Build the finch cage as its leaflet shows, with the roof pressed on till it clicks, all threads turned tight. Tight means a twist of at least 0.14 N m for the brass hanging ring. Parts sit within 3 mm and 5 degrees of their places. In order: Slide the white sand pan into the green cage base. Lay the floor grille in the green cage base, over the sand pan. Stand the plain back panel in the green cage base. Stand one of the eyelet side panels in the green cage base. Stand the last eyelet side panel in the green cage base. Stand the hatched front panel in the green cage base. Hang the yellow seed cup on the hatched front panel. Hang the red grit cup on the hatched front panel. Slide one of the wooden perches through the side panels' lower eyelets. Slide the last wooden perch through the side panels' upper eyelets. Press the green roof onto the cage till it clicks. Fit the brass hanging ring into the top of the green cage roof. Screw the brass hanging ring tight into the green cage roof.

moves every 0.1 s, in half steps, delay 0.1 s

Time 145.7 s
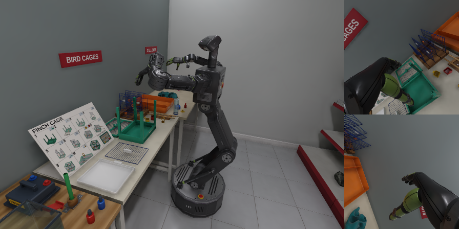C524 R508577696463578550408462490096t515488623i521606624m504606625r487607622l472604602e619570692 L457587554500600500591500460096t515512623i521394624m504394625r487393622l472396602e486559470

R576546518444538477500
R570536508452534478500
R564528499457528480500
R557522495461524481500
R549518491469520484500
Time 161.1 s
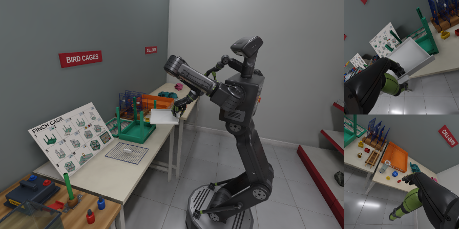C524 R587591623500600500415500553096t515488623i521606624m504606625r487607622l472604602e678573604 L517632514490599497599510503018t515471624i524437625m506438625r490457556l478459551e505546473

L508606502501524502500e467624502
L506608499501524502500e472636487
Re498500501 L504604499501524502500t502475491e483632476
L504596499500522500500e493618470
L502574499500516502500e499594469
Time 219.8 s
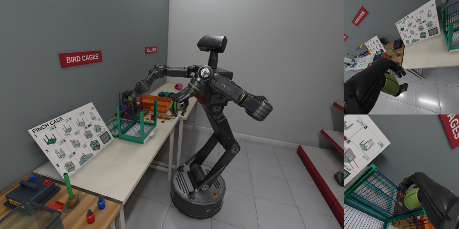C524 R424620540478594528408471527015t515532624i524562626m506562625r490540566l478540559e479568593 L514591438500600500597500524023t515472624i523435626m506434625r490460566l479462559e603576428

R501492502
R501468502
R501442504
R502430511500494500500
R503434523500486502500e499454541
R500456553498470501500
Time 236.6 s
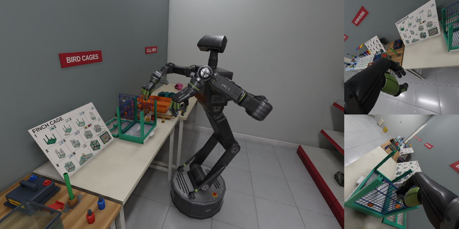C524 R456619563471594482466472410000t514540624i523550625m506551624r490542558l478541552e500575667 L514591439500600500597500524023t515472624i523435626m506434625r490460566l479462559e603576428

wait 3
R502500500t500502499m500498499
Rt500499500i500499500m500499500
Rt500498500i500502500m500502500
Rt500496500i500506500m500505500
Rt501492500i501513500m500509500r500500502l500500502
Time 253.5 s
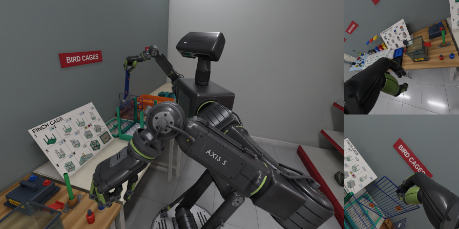C524 R429562542458590504411459481000t515543625i524553625m506552625r490542558l478542552e517584567 L475590317500600500597500523023t515472624i523435626m506434625r490460566l479462559e564576305

R515496464500462500500
R515496464500462500500
R515496464500462500500e492504498
R515498464500462500500e488506499
R513498462498462500500
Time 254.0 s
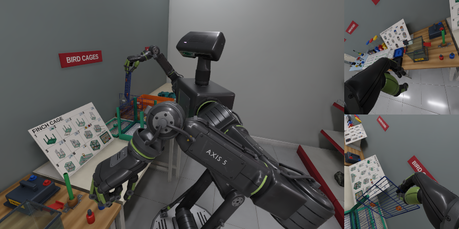C524 R433561531458590490423459451000t515543625i524553625m506552625r490542558l478542552e516585567 L475590317500600500597500523023t515472624i523435626m506434625r490460566l479462559e564576305

R513500464498462500500
R513496462500462502500
R515498464500462502500
R513500464500462500500
R512502466500462500500
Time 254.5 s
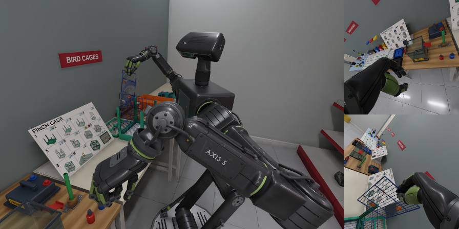C524 R437561521464590476446458427000t515543625i524553625m506552625r490542558l478542552e513583567 L475590317500600500597500523023t515472624i523435626m506434625r490460566l479462559e564576305

R512504466500464500500
R511506470498466500500
R510506474498468500500
R507506477500472500500
R507506481500478500500
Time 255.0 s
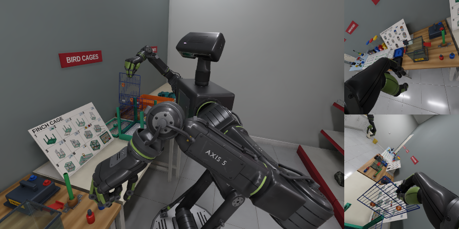C524 R440563513473590466470458414000t515543625i524553625m506552625r490542558l478542552e510580567 L475590317500600500597500523023t515472624i523435626m506434625r490460566l479462559e564576305

R505506487500484500500
R504506491500488500500
R503504495500492500500
R502502499500496500500
hold
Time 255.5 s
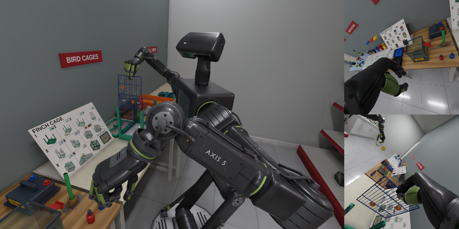C524 R441565511476590463479458412000t515543625i524553625m506552625r490542558l478542552e509580567 L475590317500600500597500523023t515472624i523435626m506434625r490460566l479462559e564576305

Rt499506498i499496499m500497499
hold
hold
hold
hold
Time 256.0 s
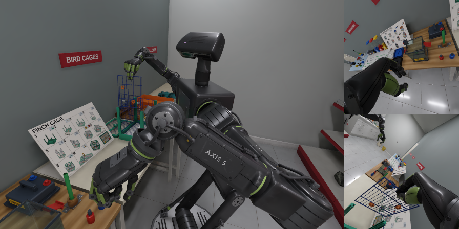C524 R441565511476590463479458412000t514542625i524552626m506552626r490542558l478542552e509580567 L475590317500600500597500523023t515472624i523435626m506434625r490460566l479462559e564576305

Rt501508498i499498499m500496498
R500498500
hold
hold
hold
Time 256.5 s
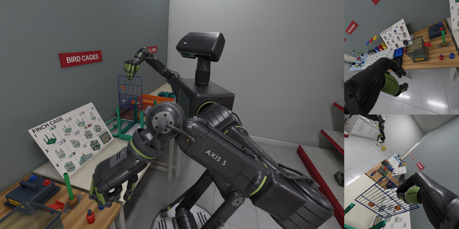C524 R441565511476590463479458412000t515543625i523553626m507552626r490542558l478542552e509580567 L475590317500600500597500523023t515472624i523435626m506434625r490460566l479462559e564576305

hold
R502500500500500502500
R501502502
R501504502500502502500
R501504502
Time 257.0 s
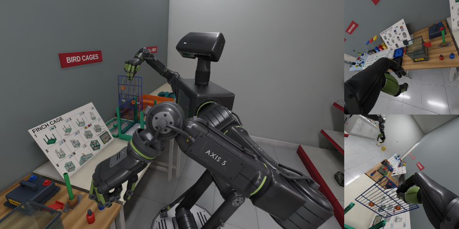C524 R441566511475590463479458412000t515543625i523553626m507552626r490542558l478542552e510580567 L475590317500600500597500523023t515472624i523435626m506434625r490460566l479462559e564576305

R503506505501502502500
R501506504501504502500
R501506504501504502500
R501504502
R501502502500502502500
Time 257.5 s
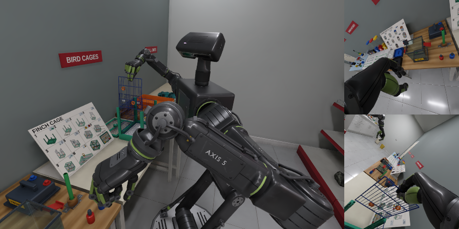C524 R441568513473589465478458412000t515543625i523553626m507552626r490542558l478542552e512582567 L475590317500600500597500523023t515472624i523435626m506434625r490460566l479462559e564576305

R501502502
Rt499507497
hold
hold
hold
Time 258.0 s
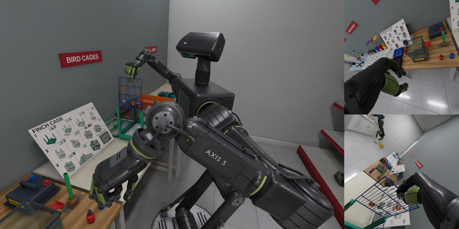C524 R441569513472589465477458412000t515543624i523552626m507552626r490542558l478542552e512582567 L475590317500600500597500523023t515472624i523435626m506434625r490460566l479462559e564576305

hold
hold
hold
hold
hold
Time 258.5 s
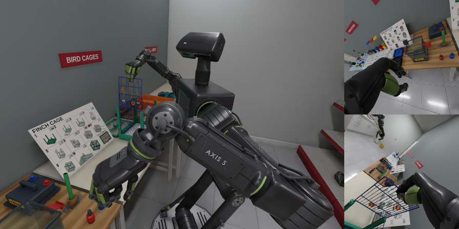C524 R441569513472589465477458412000t515543624i523552626m507552626r490542558l478542552e512582567 L475590317500600500597500523023t515472624i523435626m506434625r490460566l479462559e564576305

hold
hold
hold
hold
hold
